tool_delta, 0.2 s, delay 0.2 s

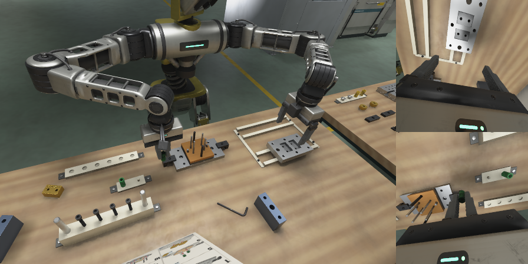R -70 515 416, 0 100 0, -92 0 -40, 15. L 356 469 511, 0 100 0, 39 0 -92, 104. Base. Camera 627, 5 70 71, 100 -8 0

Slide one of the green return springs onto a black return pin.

R498401467500500500485 L500500500 B500500500
